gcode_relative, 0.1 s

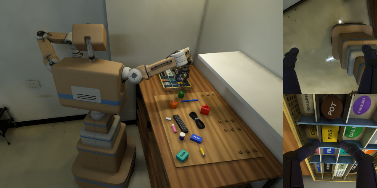R 426 -586 49, 28 10 -96, -32 95 0, 36, tips 0 -28 146, 0 25 146. L 306 270 95, 0 0 -100, 0 -100 0, 126, tips 0 75 146, 0 -74 147. Base. Camera -920 -509 882, 78 15 -60, 20 -98 1

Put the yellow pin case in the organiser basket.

T1 G91 G1 X0.0 Y0.0 Z4.0 A0.0 B0.0 C0.0 S41.9
T1 M100 (index) 0.0 1.0 0.0
